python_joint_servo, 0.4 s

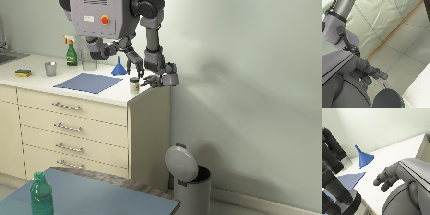R joints 20 -9 53 70 -58 -23, 500 61 979, -26 89 -38, 96 28 0, 84, tips 15 -3 124, 25 96 125, 5 96 125, -11 40 66, -27 38 59. L joints 24 -8 78 30 -108 -94, 483 116 1029, 0 0 -100, 27 96 0, 81, tips 15 1 125, 25 -94 126, 5 -95 125, -11 -40 66, -27 -37 59. Torso joints 704. Base. Camera -1890 -1195 1859, 84 40 -36, 43 -90 1
right.servo_j([0.346, -0.162, 0.920, 1.227, -1.013, -0.404])
right.gripper.move(0.084)
right.move_thumb(0.015, -0.003, 0.124)
right.move_index(0.025, 0.096, 0.125)
right.move_middle(0.005, 0.096, 0.125)
right.move_ring(-0.011, 0.040, 0.066)
right.move_little(-0.027, 0.038, 0.059)
left.servo_j([0.421, -0.137, 1.354, 0.530, -1.878, -1.641])
left.gripper.move(0.081)
left.move_thumb(0.015, 0.001, 0.125)
left.move_index(0.025, -0.094, 0.126)
left.move_middle(0.005, -0.095, 0.125)
left.move_ring(-0.011, -0.040, 0.066)
left.move_little(-0.027, -0.037, 0.059)
torso.move(0.704)
base.move(0.000, 0.000, 0.000)

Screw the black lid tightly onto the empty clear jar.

right.servo_j([0.294, -0.102, 1.149, 1.193, -1.110, -0.229])
right.move_thumb(0.015, -0.002, 0.124)
right.move_ring(-0.012, 0.040, 0.066)
left.servo_j([0.277, -0.046, 1.759, 0.622, -1.864, -1.180])
left.move_index(0.025, -0.095, 0.126)
left.move_ring(-0.012, -0.040, 0.065)
